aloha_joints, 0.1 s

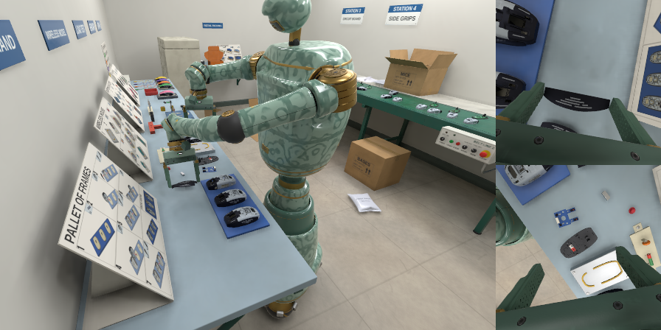R joints 77 51 -70 130 127 -126 46, 366 -198 200, 1 0 -100, 97 -26 1, 103. L joints 79 -8 -95 56 110 -125 21, 490 9 68, 1 41 -91, 100 1 1, 93. Torso joints 342. Base. Camera 575 787 583, -35 -79 -51, -92 39 2
[1.372, -0.140, -1.662, 0.984, 1.922, -2.183, 0.370, 0.85, 1.341, 0.889, -1.226, 2.277, 2.220, -2.199, 0.804, 0.93, 0.342, 0.000, 0.000, 0.000]

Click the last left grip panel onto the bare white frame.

[1.410, 0.013, -1.681, 1.354, 2.023, -2.198, 0.599, 0.83, 1.342, 0.888, -1.227, 2.278, 2.221, -2.200, 0.806, 0.93, 0.342, 0.000, 0.000, 0.000]
